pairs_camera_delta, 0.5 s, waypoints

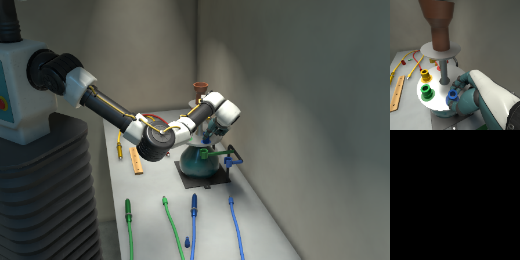R 48 19 1543, -50 65 56, 40 -40 82, 20, tips 15 29 125, 24 65 126, 6 64 126, -10 40 66, -21 39 60. Base. Camera 922, 1 -90 -44

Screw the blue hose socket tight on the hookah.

position x=-2 y=+2 z=-2 rotation rx=-0.5 ry=+29.1 rz=+14.3 grip=-18 thumb thumb_x=+3 thumb_y=+25 thumb_z=-10 index index_x=-2 index_y=-13 index_z=-5 middle middle_x=+0 middle_y=-12 middle_z=-6 ring ring_x=+0 ring_y=+0 ring_z=-5 little little_x=+1 little_y=+1 little_z=-4 | base forward=+0 left=+0 turn_left=+0.0
